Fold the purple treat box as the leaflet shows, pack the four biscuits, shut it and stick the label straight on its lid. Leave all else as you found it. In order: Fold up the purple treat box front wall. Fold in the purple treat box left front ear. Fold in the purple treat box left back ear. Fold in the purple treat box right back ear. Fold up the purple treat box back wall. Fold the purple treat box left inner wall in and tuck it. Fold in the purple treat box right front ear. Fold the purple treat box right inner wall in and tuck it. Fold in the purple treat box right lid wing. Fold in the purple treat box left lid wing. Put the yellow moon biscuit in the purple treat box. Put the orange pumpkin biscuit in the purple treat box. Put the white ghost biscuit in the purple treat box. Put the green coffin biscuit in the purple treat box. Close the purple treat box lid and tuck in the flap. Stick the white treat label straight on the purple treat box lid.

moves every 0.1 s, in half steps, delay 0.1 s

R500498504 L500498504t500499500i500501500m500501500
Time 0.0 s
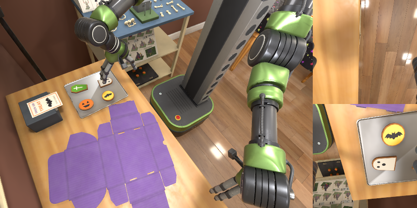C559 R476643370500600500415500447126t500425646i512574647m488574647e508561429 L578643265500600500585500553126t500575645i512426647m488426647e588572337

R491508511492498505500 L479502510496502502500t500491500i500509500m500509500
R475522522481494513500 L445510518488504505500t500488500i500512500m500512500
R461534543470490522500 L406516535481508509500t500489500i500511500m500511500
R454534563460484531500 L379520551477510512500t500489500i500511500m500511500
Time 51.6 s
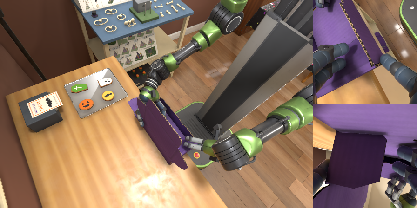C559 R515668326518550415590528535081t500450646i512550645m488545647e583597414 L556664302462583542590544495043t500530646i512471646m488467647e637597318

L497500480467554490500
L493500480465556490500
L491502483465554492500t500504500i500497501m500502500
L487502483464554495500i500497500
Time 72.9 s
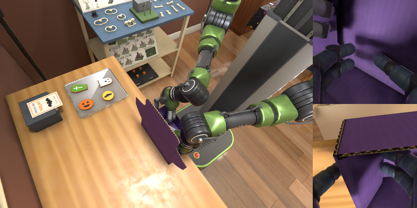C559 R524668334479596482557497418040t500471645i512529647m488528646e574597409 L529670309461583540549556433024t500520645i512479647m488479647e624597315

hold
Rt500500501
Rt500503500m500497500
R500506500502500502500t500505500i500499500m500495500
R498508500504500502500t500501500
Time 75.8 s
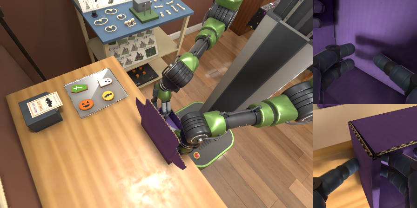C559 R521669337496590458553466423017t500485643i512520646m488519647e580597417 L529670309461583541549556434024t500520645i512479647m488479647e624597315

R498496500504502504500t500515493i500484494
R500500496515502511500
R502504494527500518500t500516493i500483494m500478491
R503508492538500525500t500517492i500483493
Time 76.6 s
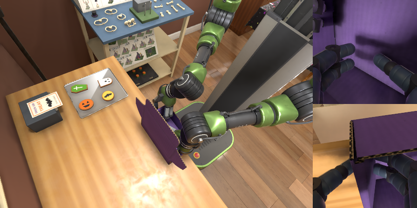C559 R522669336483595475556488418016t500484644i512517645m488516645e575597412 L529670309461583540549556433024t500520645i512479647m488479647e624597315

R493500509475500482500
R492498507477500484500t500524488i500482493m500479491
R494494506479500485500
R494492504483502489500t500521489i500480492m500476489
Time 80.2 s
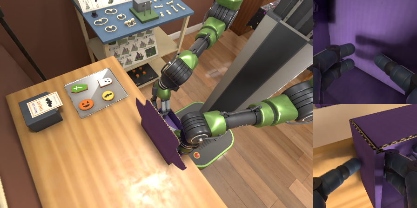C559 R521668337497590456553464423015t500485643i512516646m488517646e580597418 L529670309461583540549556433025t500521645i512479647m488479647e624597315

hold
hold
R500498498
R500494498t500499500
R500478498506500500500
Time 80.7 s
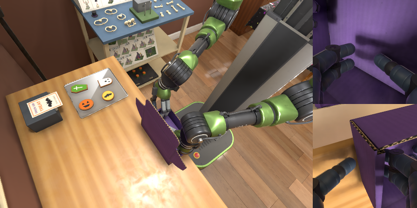C559 R521668337497590456553464423024t500479645i512520646m488520646e580597418 L529670309461583540549556433025t500521645i512479647m488479647e624597315

R500460498512498499500
R494444496528496498500
R490440497542492495500
R480444499545490491500
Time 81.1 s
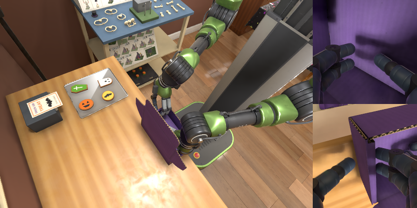C559 R521662338498592461553468421025t500478645i512520646m488521646e579597416 L529670309461583540549556433025t500521645i512479647m488479647e624597315

R474456506539490483500
R475476510527494482500
R479498510515496485500
R488516507
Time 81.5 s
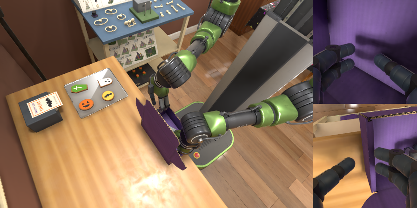C559 R518655339506598483556482419025t500478645i512520646m488521646e572597406 L529670309461583540549556433025t500521645i512479647m488479647e624597315

R494526502
R498530500
R500528498
R500530500i500501501
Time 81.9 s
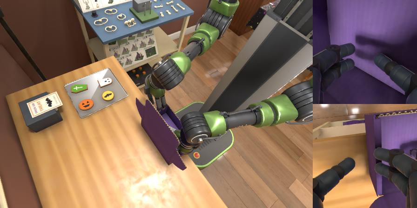C559 R516657340510598485556482419025t500478645i512520646m488520646e570597404 L529670309461583540549556433025t500521645i512479647m488479647e624597315

hold
Rm500502502
R498528500i500502503m500502503
Rm500502503
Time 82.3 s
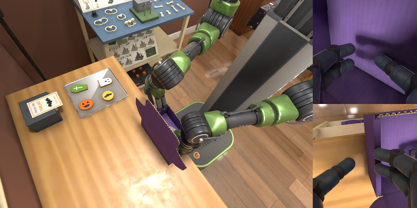C559 R516657340510598484556481419025t500478645i512520645m488520645e570597404 L529670309460583540549556433025t500521645i512479647m488479647e624597315

Ri500502504
Ri500503504m500503504
hold
Rt500498500i500504503m500505503
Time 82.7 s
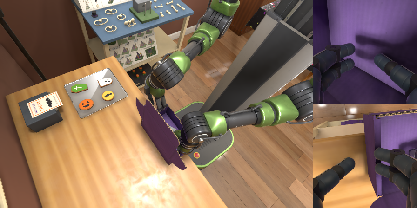C559 R516657340511598483556480420025t500478645i512521645m488521646e570597404 L529670309460583540549556433025t500521645i512479647m488479647e624597315

R498522500t500493500i500511503m500511503
R500512500i500512503m500512503
R496496500504496500500i500513503m500513502
R494478500502488496500i500513503m500513502 L508522499502500498500
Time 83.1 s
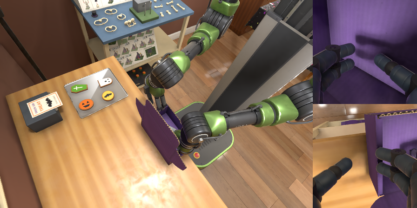C559 R516657340510598484556481419033t500473645i512523646m488523646e570597404 L529670309460583540549556433025t500521645i512479647m488479647e624597315

R484464505495472490500i500508501m500507501
R473458512489456483500i500498498m500498499
R465464519484442475500i500494498m500494498
R459468519482432471500
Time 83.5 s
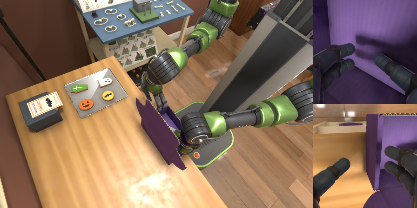C559 R514653341518597484565476428046t500471645i512534648m488534648e570597404 L529670308461582540549556433025t500521645i512479647m488479647e624597315

R457470519480430471500
R455472517480428471500
R449472510482430471500
R437470494486430469500
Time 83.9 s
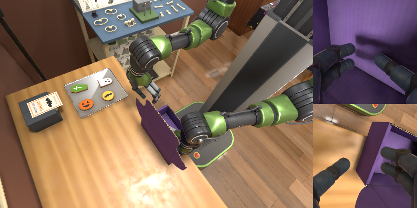C559 R508647345540590485581457461041t500471645i512529647m488529646e565597401 L529670309461583540549556433025t500521645i512479647m488479647e624597315

R430470473490434469500
R432472453494442470500
R458480439496458478500
R497488436499476488500
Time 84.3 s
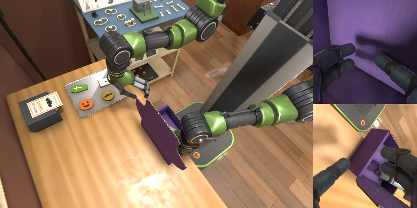C559 R498642342560580498580440496040t500471645i512529647m488529646e549592391 L529670309461583540549556433025t500521645i512479647m488479647e624597315

R537496453500500496500
R565502477500524500500
R576506497500546500500
R580508500500564500500
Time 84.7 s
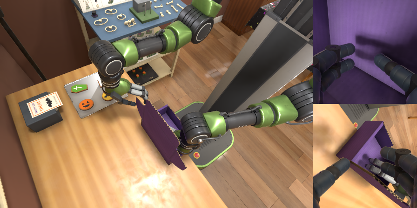C559 R500641334564577501577436501041t500471645i512529647m488529646e546590387 L529670308461583541549556434025t500521645i512479647m488479647e624597315

R577508486498574498500
R572506467496578500500
R558502444492576503500t500502500
R540500421486574505500
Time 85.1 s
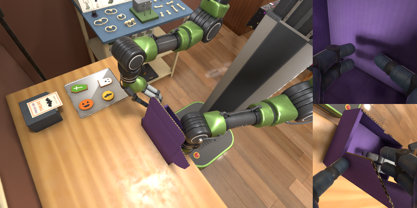C559 R513642332559577476572436472042t500469645i512529647m488529646e558595395 L529670309461583540549556433025t500521645i512479647m488479647e624597315

R520498414484566507500t500502500
R500500420485556509500
R492500440489540509500
R491500465492524507500
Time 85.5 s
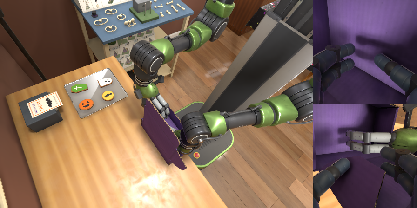C559 R517642319541576450559436451041t500471645i512529647m488529646e564596399 L529670308461583540549556433025t500521645i512479647m488479647e624597315

R497500490496506502500t500502501
R503500512502490498500
R507502536508474493500
R506502560513456489500t500501500
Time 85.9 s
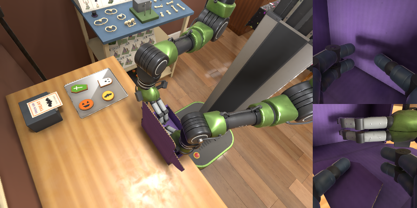C559 R516641315535576445556436448040t500471646i512529647m488529646e565597399 L529670308461583540549556433025t500521645i512479647m488479647e624597315

R493504575515444489500
R476504578513438489500t500499499
R465504567510444493500
R464502551506456496500
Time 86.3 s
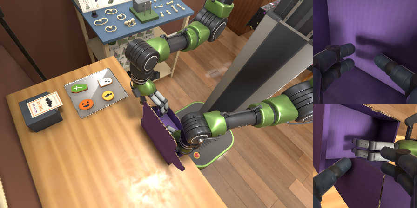C559 R516642327552577463566436460039t500472646i512529647m488529646e562596398 L529670308460583540549556433025t500521645i512479647m488479647e624597315

R472500530504472500500t500499500
hold
R494500504
hold
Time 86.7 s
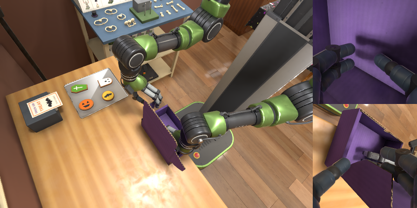C559 R511642334560577476571436473040t500471645i512529647m488529646e557595396 L529670308461583540549556433025t500521645i512479647m488479647e624597315

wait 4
R502500498
hold
hold
hold
R508502503500510502500 L508512501t500539501i500495500m500495500
R519502507498522506500 L506496506498502498500t500541500i500493500m500493500
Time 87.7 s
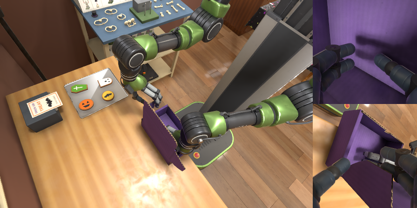C559 R511642334560577477572436472040t500471645i512529647m488529646e557595396 L529670308461583540549556433025t500521645i512478647m488479647e624597315

R533504514497544512500 L507468514490506497500
R543502519495558518500 L511440517480514495500
R550502523495566518500 L523414514474526496500t500527499
R548502521495562518500 L534394502474540500500t500502500
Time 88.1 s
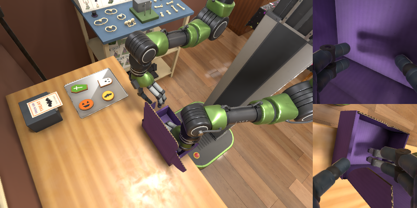C559 R515643336546580462567440456040t500471645i512529647m488529646e566597402 L529664310464586536547550428066t500556646i512472647m488472647e625597316

R535502516497546512500 L552394472484552501500t500477501
R521502509499528508500 L564408441496560500500t500472500
R512502499 L571438401508566493500t500478499
R511504487500508504500 L569464371513572487500
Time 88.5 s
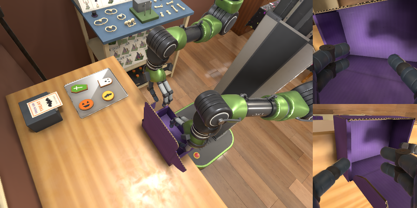C559 R521643338529582451558444441040t500471645i512529647m488529646e578597412 L538647305475589538524544413047t500537646i512472647m488472647e631597317

R525510462501514508500 L564484355515574483500
R540514437501522514500 L552490352517576481500t500498500
R554522416503530518500 L520486364521574482500
R557532406503532518500 L486480383523572484500
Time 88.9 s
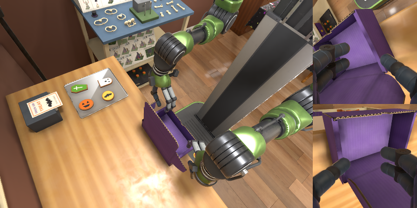C559 R524645331520584449555448435040t500471645i512529647m488529646e578597414 L548644282502586552491552415040t500530646i512472647m488472647e625597312

R547554406501528514500 L462478413523560488500
R532576417501520510500 L456480439518544493500
R517592433498512504500 L468486468512526497500
R509596451500508502500
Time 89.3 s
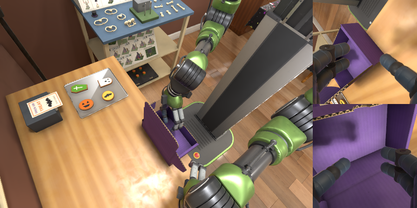C559 R531654316505586449549453426040t500471645i512529647m488529646e575597410 L543641268526577558469564429040t500529646i512472647m488472647e607591298

R502588470 L498496500500504500500
R501574484
R500554494
R500534498
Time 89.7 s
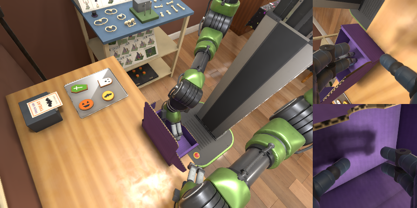C559 R532669310504586449547454425040t500471645i512529647m488529646e572597404 L542640267528577558467564431040t500529646i512472647m488472647e603589295

R500520502
Rt500494502
Rt500491503
Rt500489503
Rt500487504
Rt500485504
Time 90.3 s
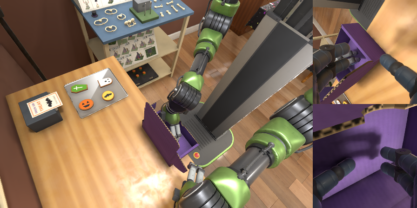C559 R531671310503586449548454425033t500479643i512529647m488529646e571597403 L542640267528577558467564431040t500529646i512472647m488472647e603589295

Rt500484504 L496500506
Rt500483504 L489500515
Rt500482504 L484500531500498500500
Rt500480504 L485500547500492500500
Rt500479504 L498502560500480500500
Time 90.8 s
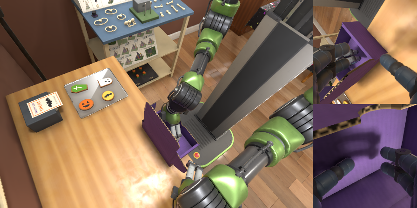C559 R531670310503586449548454425034t500477644i512529647m488529646e571597403 L540640269528577558467564431040t500529646i512472647m488472647e603589296

Rt500478504 L517504567500464500500
Rt500477503 L529506568500448500500
Rt500476503 L527508570502436500500
Rt500476503 L511506573502428502500
